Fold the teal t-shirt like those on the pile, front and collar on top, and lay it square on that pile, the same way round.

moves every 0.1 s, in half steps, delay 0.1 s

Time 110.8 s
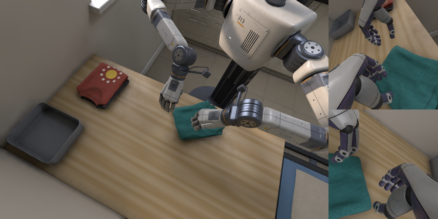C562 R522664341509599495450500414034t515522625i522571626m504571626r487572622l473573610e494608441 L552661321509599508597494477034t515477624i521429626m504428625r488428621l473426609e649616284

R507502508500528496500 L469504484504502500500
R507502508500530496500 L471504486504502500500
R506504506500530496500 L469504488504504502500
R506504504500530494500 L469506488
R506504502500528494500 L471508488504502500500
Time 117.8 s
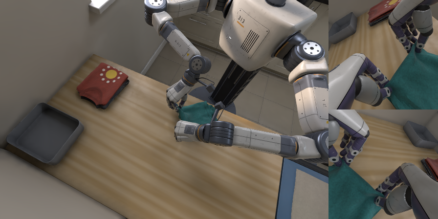C562 R525668341507599484411499454002t518532625i523550626m505548626r487547621l472549609e498612430 L531668313504598517596501471000t517468624i519451625m506454625r488453621l472451610e633622285

R500470502496500506500 L502470498503500508500
R500470502496500506500e502478498 L504470498502500506500
R502470502496500506500e500478500 L504470498502500506500
R502470502e500476502 L502470498500500506500
R502474502498500504500e498484500 L502472498500500506500e508490497
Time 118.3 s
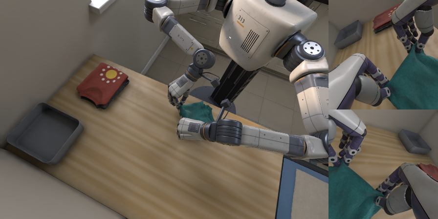C562 R525660342502598481411493454002t518532625i523550626m505548626r487547621l472549609e498607430 L532660313498598519596507472000t517468624i519451625m506454625r488453621l472451610e636621284

R500478502498500504500e502488498 L502478500502502504500
R500482502498500504500 L502480498502502504500
R500490502 L502490498
R500494500498500502500 L500494498500500502500
R500498500 L500498498
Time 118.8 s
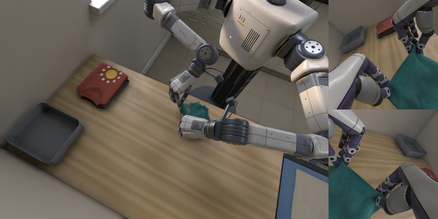C562 R526655342499598480411490455002t518532625i523550626m505548626r487547621l472549609e498605430 L532655313495598520595511471000t517467624i519451625m506454625r488453621l472451610e637619284

hold
hold
hold
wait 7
R498490500500500502500 L500490498500498502500
R496478500500500504500 L498478498500498504500
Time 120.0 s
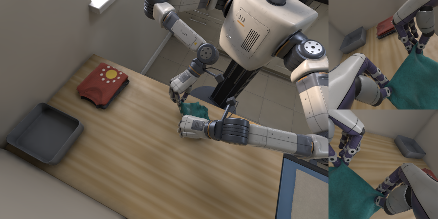C562 R525655342498598479412489455002t518532625i523550626m505548626r487547621l472549609e498605430 L532654313494598520595512471000t517467624i519451625m506454625r488453621l472451610e638619284

R492460501498498506500 L494460498503498508500
R488450501497498508500 L492450497503498510500
R482440501495498512500e501462512 L488440497503496512500
R478436499495500514500e501458514 L484436499503496512500
R474436500495500514500e501460516 L480434499505496514500
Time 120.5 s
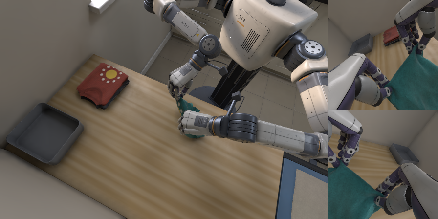C562 R522644341491597477413481454002t518532625i524550626m505548626r487547621l472549609e498600431 L529643313486597521595519474000t517467624i519451625m506454625r488453621l472451610e638617284

R470442502495498512500 L478440501505496514500
R466450502495496512500 L474448502503492514500
R462454505495496512500 L470456504503490512500
R456458505497494510500 L466458508503488512500
R448460505497494510500 L463460511501486510500
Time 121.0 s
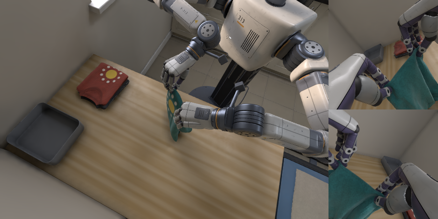C562 R514630342481594472417470453002t518533625i524551626m505548626r487547621l472549609e498592436 L523630313474594523593530480000t517467624i519451625m506454625r488453621l472451610e635615284

R440460508497492510500 L457462513501486510500e470482502
R437462510497492510500 L453464513501486510500e468480502
R431466511497492510500 L451466515503486510500e464482504
R431470511497494510500 L449468517503486510500e458484507
R429474511497494510500e493498549 L447474518501486512500
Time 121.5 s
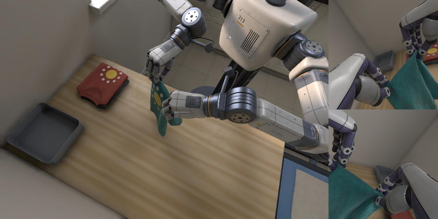C562 R497620344475592469423461449002t518533625i524551626m505548626r487547621l472549609e495590449 L509619317463590521592539494000t516467624i519451625m506454625r488453621l472451610e625610285

R427476513497492512500e493500549 L447478520501486512500
R427480513495492512500e493506547 L447482522501486510500
R429488513495492510500e495512540 L447486522501486510500
R429494513497494508500 L447490520501486510500
R429496513497494508500 L447494520501486508500
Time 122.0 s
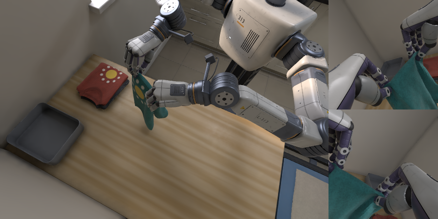C562 R480615346469588464430454445002t518533625i523551626m505549626r487547621l472549609e494591458 L496615322453587517588547504000t516467624i519451625m506453625r488453621l472451610e616608287

R431498513497494508500 L447496522500486506500
R431498513495492508500 L447498522500486506500
R429498513495492508500 L445498524498486506500
R429500513496494506500 L445498524498486506500
R427498513496494506500e499508520 L443498524498488506500
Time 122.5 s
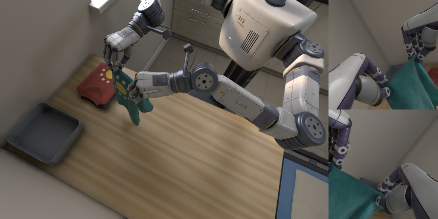C562 R461615350466585460437447443002t518533625i523551626m505549626r487547621l472549609e493596467 L481614328447584510584552515000t516467624i519451625m506453625r488453621l472451610e600608294

R429500513497494508500e499508516 L443498524500488506500
R429500515495494508500e499510516 L444498526500486506500
R429502517494492506500e499510512 L444500526498486506500
R429500519496492506500e501504514 L442500528498486506500
R429498519497494508500 L442500528498486506500
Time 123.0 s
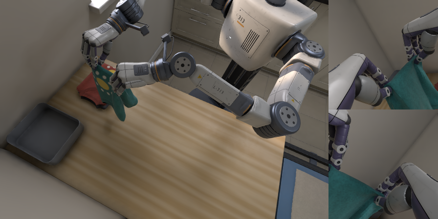C562 R443614353464581455444442441002t519533625i523550626m505549626r487547621l472549609e493597470 L466614334442581503579556525000t516467624i519451625m506453625r488453621l472451610e586609303

R431498519497496508500 L442500530500488506500
R431500521496496506500 L442500530500490504500
R433500522496496504500 L442500528498490502500
R433502522498496504500 L442500530498490502500
R433502522498496504500e502496494 L442500532500490502500e452488563
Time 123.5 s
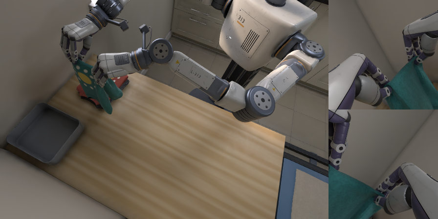C562 R426614358462579451449438440002t519533625i523550626m505549626r487547621l472549609e493597470 L451614342439579497575558532000t516467624i519451625m506453625r488453621l472451610e572609317

R433500522498498504500e501490484 L442500532500492502500e452484567
R439500522498498504500 L446500530498492500500e462478569
R447500520498498504500 L454502525498492500500e464476567
R459500515498498504500 L463498518e476474554
R473502510 L475498514500496502500e483482539
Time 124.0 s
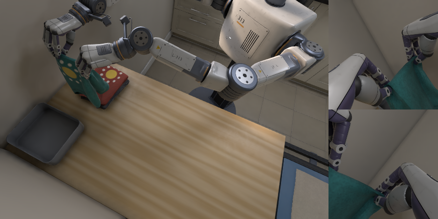C562 R413615363461577449452436440002t519533625i523550626m506549626r487547621l472549609e493598467 L438614348439579493572559536000t516467624i519451625m506453625r488453621l472451610e564605331

R486502505 L488500505e491490521
hold
hold
hold
hold
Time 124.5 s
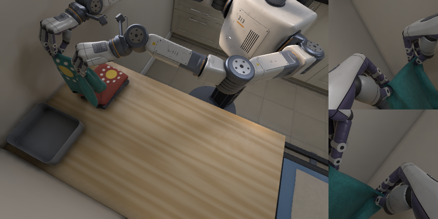C562 R410615364461577449453436439002t519533625i523550626m506549626r487547621l472549609e493601466 L436614349439579492571559537000t516467624i519451625m506453625r488453621l472451610e562603337

hold
hold
hold
hold
hold
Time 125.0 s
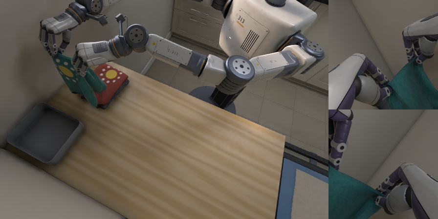C562 R410615364461577449453436439002t519533625i523550626m506549626r487547621l472549609e493601466 L436614349439579492571559537000t516467624i519451625m506453625r488453621l472451610e562603337

hold
hold
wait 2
R496502494498500502500 L498500496
R493504488496500502500 L495504488
R491510483494500504500 L491508483498500502500
